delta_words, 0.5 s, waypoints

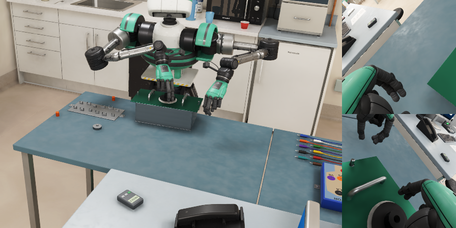R 31 767 1738, 5 100 -2, 22 -3 -97, 96, tips 15 -11 123, 24 104 125, 6 104 125, -10 40 66, -21 40 59. L 219 778 1607, 0 100 -1, 54 0 84, 23, tips 15 -28 125, 24 -66 125, 6 -66 126, -10 -40 66, -22 -39 60. Base. Camera 1750, 3 45 89, 100 -6 0

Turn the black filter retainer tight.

R right 2 up 2 away 1 tipnear 4 ccw 32 tipright 5t500500500i500500500m500500500r500500500l500500500 L right 0 close 1t500500500i500500501m500500500r500501499l500500500 B500500500
